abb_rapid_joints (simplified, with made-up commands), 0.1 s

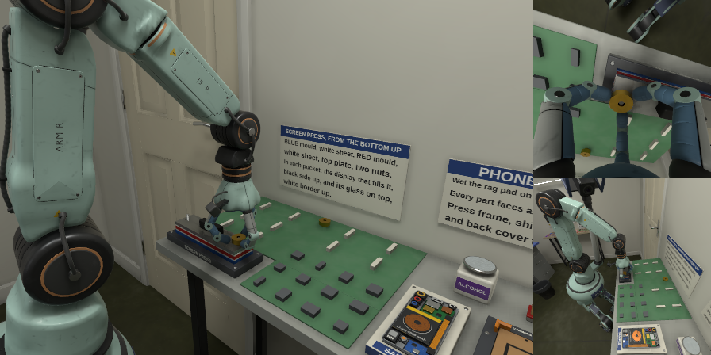R joints -25 -10 133 -7 46 -79, 265 120 42, 0 0 -100, -32 95 0, 34, tips 0 -25 132, 21 12 133, -22 13 133. Torso joints 106. Base. Camera 147 -530 422, 25 91 -33, 96 -27 0
MoveAbsJ [-25.1,-9.8,133.2,-7.2,45.5,-79.1], v10, fine, tool0;
g_MoveTo 34.1;
Set_thumb [0.0,-25.1,132.2];
Set_index [21.3,12.4,132.9];
Set_middle [-21.9,12.8,132.7];
Set_torso [105.6];
Set_base [0.0,0.0,0.0];

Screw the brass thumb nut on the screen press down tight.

MoveAbsJ [-25.3,-10.0,133.4,-7.7,45.2,-108.0], v20, fine, tool0;
g_MoveTo 34.0;
Set_thumb [0.0,-25.0,132.1];
Set_index [21.3,12.6,132.2];
Set_middle [-21.8,12.8,132.6];
